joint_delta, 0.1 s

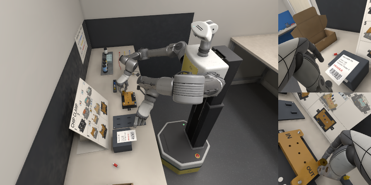R joints 48 50 -37 112 -126 78 -149, 584 -122 60, 0 0 -100, 89 45 0, 7, tips 16 35 134, 17 68 135, 7 48 68, -11 47 60. L joints 118 64 -116 129 -112 90 -24, 524 278 163, 31 2 -95, -40 -90 -15, 34, tips 14 -16 125, 16 -86 127, 7 -47 80, -11 -43 71. Torso joints 727. Base. Camera 571 818 891, -9 -73 -67, -99 14 -2

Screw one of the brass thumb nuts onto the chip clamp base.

R498501500502499499501493t501516494i503484494m500499500r500499500 L500500500500500500500501t500501500i500500500m500500500r500500500 B500500500
